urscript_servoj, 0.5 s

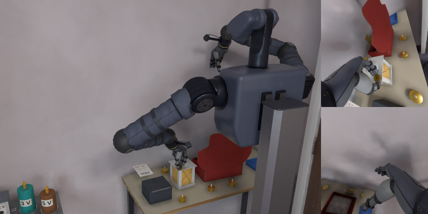R joints 106 35 -79 104 71 -100 76, 551 -123 1378, 0 0 -100, 98 -20 0, 96, tips 15 -12 123, 21 106 124, 4 106 125, -13 107 122, -28 104 102. L joints 28 52 -69 112 41 -39 7, 399 141 927, 1 1 -100, -59 81 1, 23, tips 16 -28 123, 24 -66 125, 6 -66 125, -10 -42 58, -22 -41 52. Torso joints 899. Camera -878 737 1721, 88 -34 -33, -36 -93 0
servoj([1.8472, 0.6027, -1.3713, 1.8092, 1.2358, -1.7384, 1.3245]) # right
rq_move(0) # right
set_thumb([0.015, -0.012, 0.123]) # right
set_index([0.021, 0.106, 0.124]) # right
set_middle([0.004, 0.106, 0.125]) # right
set_ring([-0.013, 0.107, 0.122]) # right
set_little([-0.028, 0.104, 0.102]) # right
servoj([0.4890, 0.9152, -1.1966, 1.9525, 0.7128, -0.6879, 0.1164]) # left
rq_move(193) # left
set_thumb([0.016, -0.028, 0.123]) # left
set_index([0.024, -0.066, 0.125]) # left
set_middle([0.006, -0.066, 0.125]) # left
set_ring([-0.010, -0.042, 0.058]) # left
set_little([-0.022, -0.041, 0.052]) # left
set_torso([0.899])

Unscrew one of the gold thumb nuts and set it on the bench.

servoj([1.8465, 0.6048, -1.3711, 1.8090, 1.2364, -1.7372, 1.3227]) # right
servoj([0.8062, 0.8521, -1.4202, 1.7051, 1.6018, -0.8309, -1.1070]) # left
rq_move(185) # left
set_thumb([0.015, -0.026, 0.124]) # left
set_middle([0.006, -0.068, 0.125]) # left
set_ring([-0.010, -0.039, 0.065]) # left
set_little([-0.022, -0.039, 0.058]) # left
